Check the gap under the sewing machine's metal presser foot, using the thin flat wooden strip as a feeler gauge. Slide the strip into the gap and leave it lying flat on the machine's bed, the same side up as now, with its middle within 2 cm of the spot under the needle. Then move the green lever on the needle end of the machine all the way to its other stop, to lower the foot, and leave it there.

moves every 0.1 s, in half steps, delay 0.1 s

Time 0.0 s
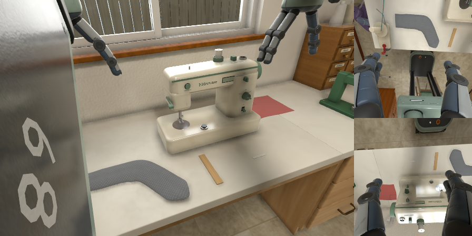C533 R564530366500600500405500468126t500425646i512574647m488574647e567479343 L448526332500600500595500532126t500575645i512426647m488426647e456475311

R500498500 L500498500
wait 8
R498500498t500501500i500499500m500499500
R494508497t500512500i500488500m500488500
R488520495
R481540492t500511499i500489499m500489499
R471560487t500507499i500490499m500490499
R461580483t500506500i500489500m500489500
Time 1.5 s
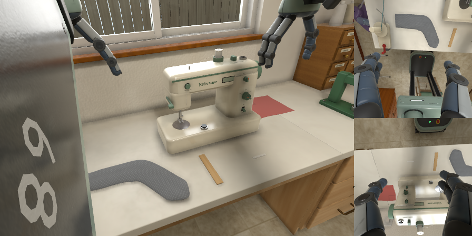C533 R562533366500600500405500468107t500437646i512561647m488561647e565482343 L448526332500600500595500532126t500575645i512426647m488426647e456475311

R452596480t500506500i500488500m500488500
R446604477t500506500i500488498m500488498
R446606477t500507500i500488494m500488494
R446608477t500508500i500487488m500487488
R446608477t500509499i500487486m500487486
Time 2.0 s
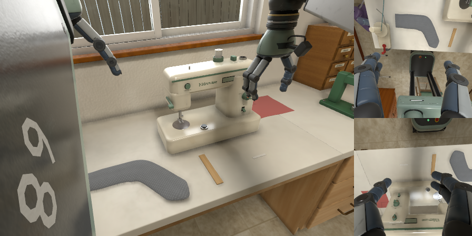C533 R552555361500600500405500468080t500446646i512543644m488543644e557499338 L448526332500600500595500532126t500575645i512426647m488426647e456475311

R446608475t500509496i500489490m500489490
R446608475t500509492i500497495m500497495
R444608477t500510489i500497499m500497499
R446608477t500512488i500497500m500497500
R446610477t500510492i500497500m500497500
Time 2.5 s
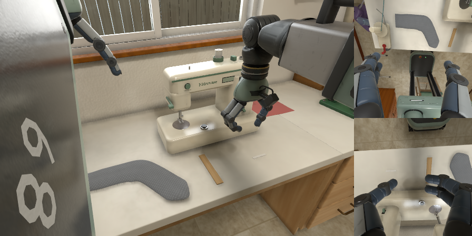C533 R540580356500600500405500468051t500461638i512530631m488530631e547520333 L448526332500600500595500532126t500575645i512426647m488426647e456475311

R448608477t500506498i500498499m500498499
R452604480t500504501i500492497m500492497
R457598482t500498500i500499500m500499500
R465590485t500501498
R471580487
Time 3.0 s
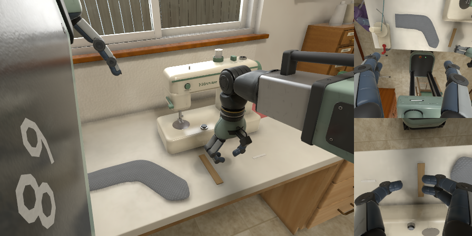C533 R528604352500600500405500468035t500471632i512523629m488523629e538539329 L448526332500600500595500532126t500575645i512426647m488426647e456475311

R479560490
R487540493i500501500m500501500
R492520495
R496508498
hold
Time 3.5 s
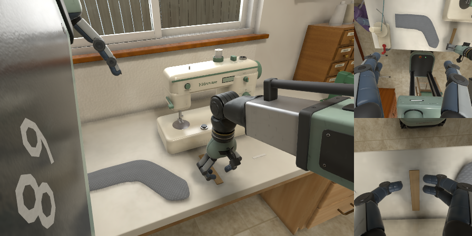C533 R524617350500600500405500468037t500472630i512526631m488526631e534550328 L448526332500600500595500532126t500575645i512426647m488426647e456475311

hold
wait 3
R502496500
hold
hold
R500498500
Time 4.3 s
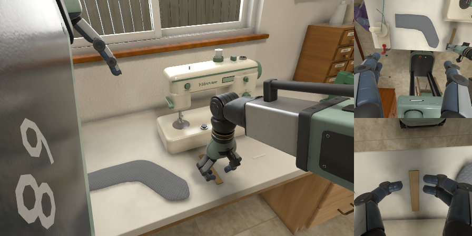C533 R524617350500600500405500468037t500472630i512526631m488526631e534550328 L448526332500600500595500532126t500575645i512426647m488426647e456475311

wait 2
R498508502
R496518502
R496526502
R496526502
R498524502
R498520500
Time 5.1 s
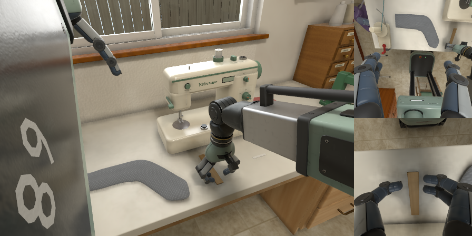C533 R523621350500600500405500468037t500472630i512526631m488526631e533553329 L448526332500600500595500532126t500575645i512426647m488426647e456475311

R500518500
R500516500
R500510500
hold
hold
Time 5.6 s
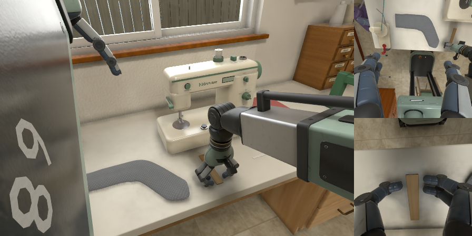C533 R522624350500600500405500467037t500472629i512526630m488526630e533556329 L448526332500600500595500532126t500575645i512426647m488426647e456475311

R502504500t500505501i500496501m500496501
R502502500
Ri500496501m500496501
Rt500503501i500496501m500496501
R500502500t500502500i500496500m500496500
Rt500502500i500495500m500495500
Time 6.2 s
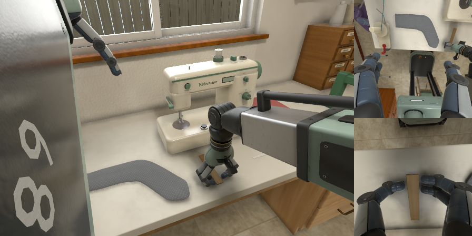C533 R523624350500600500405500468027t500477629i512521630m488521630e533556329 L448526332500600500595500532126t500575645i512426647m488426647e456475311

R500502500t500503500i500495500m500495500
Rt500503500
Rt500504501i500496501m500496501
Rt500499500i500500501m500500501
Rt500501499i500499499m500499499
Rt500502498i500498498m500498498
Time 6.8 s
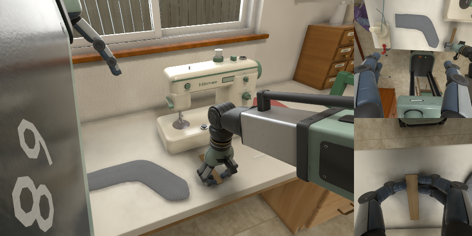C533 R523624350500600500405500468020t500479629i512516631m488516631e533556329 L448526332500600500595500532126t500575645i512426647m488426647e456475311

Rt500504499i500497499m500497499
hold
R500492500
R500486500
R500476500
R500466502
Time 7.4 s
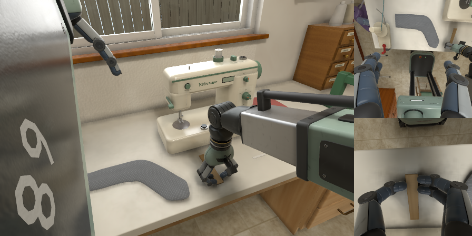C533 R523623350500600500405500468018t500480629i512515630m488515630e533555329 L448526332500600500595500532126t500575645i512426647m488426647e456475311

R498446502t500505498i500496499m500496499
R496428504
R485412509
R474408520t500506497i500495498m500495498
R452434538
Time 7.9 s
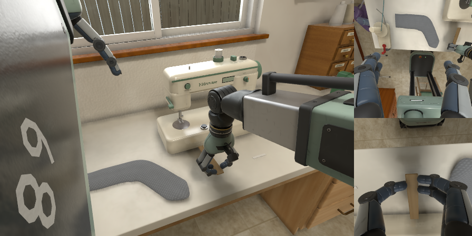C533 R522611351500600500405500468018t500480630i512515631m488515631e533545329 L448526332500600500595500532126t500575645i512426647m488426647e456475311

R439468553
R438496563
R452508562
R469508551
R483506539
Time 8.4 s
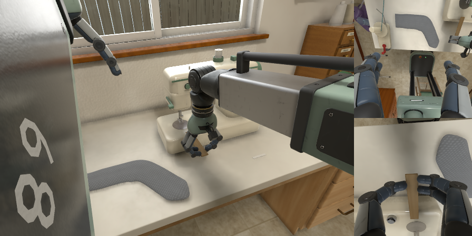C533 R510603362500600500405500468018t500480630i512515631m488515631e522539341 L448526332500600500595500532126t500575645i512426647m488426647e456475311

R492504521
hold
hold
hold
R497498508
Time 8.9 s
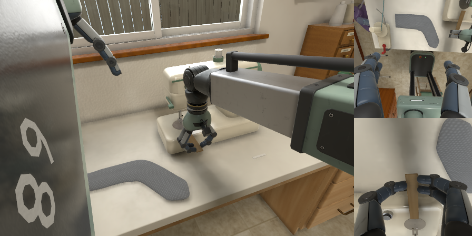C533 R508605367500600500405500468018t500480630i512515631m488515631e520540345 L448526332500600500595500532126t500575645i512426647m488426647e456475311

R494498518
R489500531
R486500541
R484502545502502502500
R484502543
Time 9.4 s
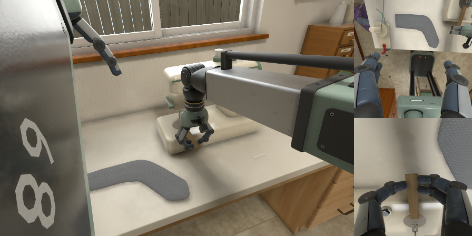C533 R506605372500600500405500468018t500480630i512515631m488515631e518541350 L448526332500600500595500532126t500575645i512426647m488426647e456475311

R486502539
R487502537
R489502531
R492502525
R495500516
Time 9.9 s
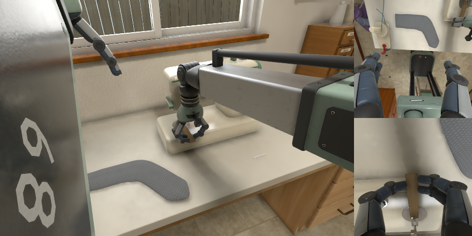C533 R503606381499600501405500468018t500480630i512515631m488515631e515541359 L448526332500600500595500532126t500575645i512426647m488426647e456475311

hold
hold
hold
Rt500505498i500496498m500496498
Rt500502499i500499499m500499499
Rt500499500i500501500m500501500
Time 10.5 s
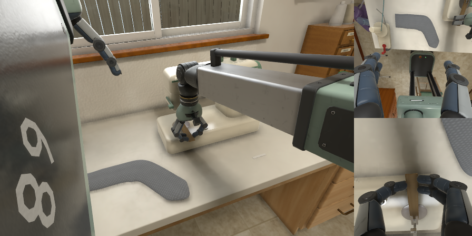C533 R502606383499600501405500468018t500480630i512515631m488515631e514542360 L448526332500600500595500532126t500575645i512426647m488426647e456475311

Rt500496500i500504500m500504500
Rt500494500i500506500m500506500
Rt500494500i500509500m500509500
hold
Rt500499500
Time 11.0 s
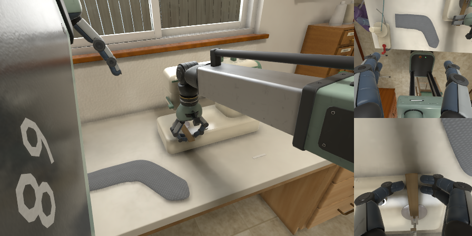C533 R502606383499600501405500468030t500475630i512522631m488522631e514542360 L448526332500600500595500532126t500575645i512426647m488426647e456475311

hold
hold
R502500498
R505498490502500500500
R510498477504498500500
R516498457510498503500
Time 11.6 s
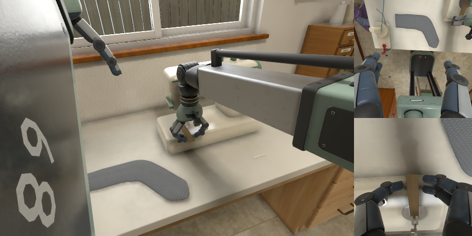C533 R503606382499600501405500468034t500474630i512525631m488525631e515542360 L448526332500600500595500532126t500575645i512426647m488426647e456475311

R525500446514500505500
R538504455518500506500
R546506478518500506500
R538506505514500505500
R518504524508500503500
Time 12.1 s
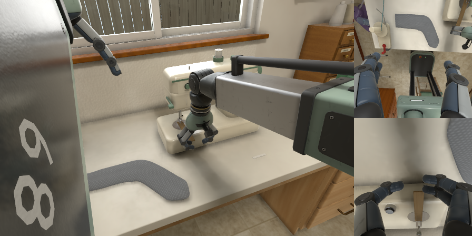C533 R510607374496599512405500468034t500474630i512525631m488525631e523542345 L448526332500600500595500532126t500575645i512426647m488426647e456475311

R501502534
R493498537
R488496539
R487496537
R487498533
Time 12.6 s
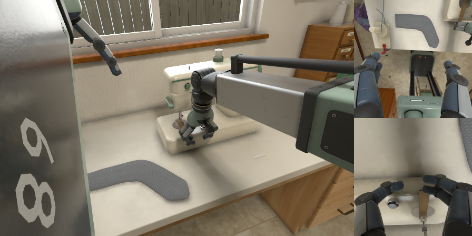C533 R510607382495599515405500468034t500474630i512525631m488525631e524543350 L448526332500600500595500532126t500575645i512426647m488426647e456475311

R490498527
R494498518
hold
hold
R500498500
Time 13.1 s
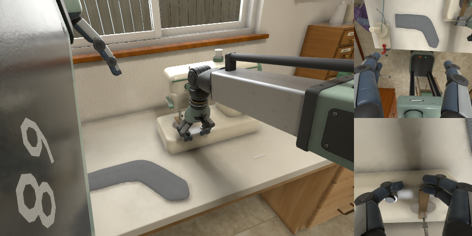C533 R508607386495599515405500468034t500474630i512525631m488525631e522543355 L448526332500600500595500532126t500575645i512426647m488426647e456475311

hold
R500496500t500495500i500505500m500505500
R501490494t500490505i500516513m500520513
R501480484t500480514i500526516m500527516
R497462472502500500500t500472514i500535512m500540513
R487450463t500465510i500530505m500544505
R463430465504500500500t500471503m500530499
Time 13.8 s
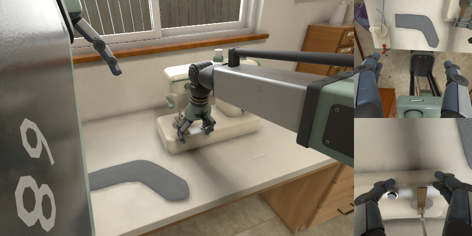C533 R508603383494599515405500468091t500449644i512557647m488558647e522540353 L448526332500600500595500532126t500575645i512426647m488426647e456475311

R440414471506500503500t500482500i500512500m500511499
R422410477508500503500m500499501
R413410482508500503500t500498500m500496502
R409410484508500503500m500497501
R409412486508500503500
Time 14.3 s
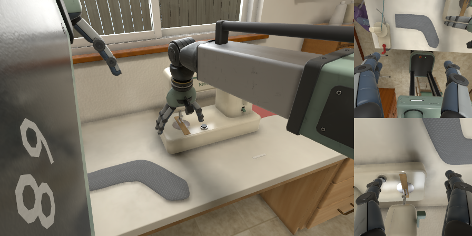C533 R493584378493598520405500468126t500425645i512574647m488576647e512526345 L448526332500600500595500532126t500575645i512426647m488426647e456475311

R412418492508500505500m500499500
R417430503508500505500
R428450520506500503500
R439470533
R457488536
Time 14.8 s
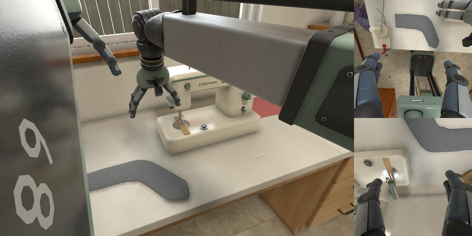C533 R474569379491596526405500468126t500425646i512574647m488574647e497513343 L448526332500600500595500532126t500575645i512426647m488426647e456475311

R471496532
R484500519
hold
hold
hold
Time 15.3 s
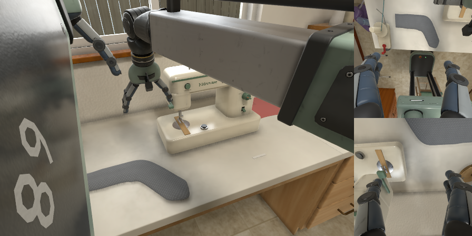C533 R469568384491596526405500468126t500425646i512574647m488574647e490511349 L447526332500600500595500532126t500575645i512426647m488426647e456475311

R502508500
R502518500502498500500
R502530498
R500536498
R500540500
R500544502
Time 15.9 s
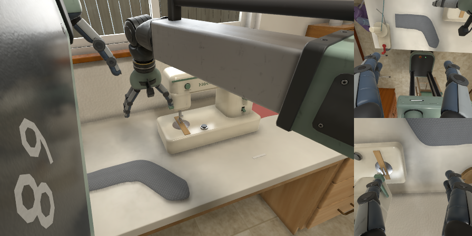C533 R469573384491596527406500467126t500425645i512574647m488574647e491516348 L448526332500600500595500532126t500575645i512426647m488426647e456475311

R497544506
R497542510
R495538514
R495532516
R495524514
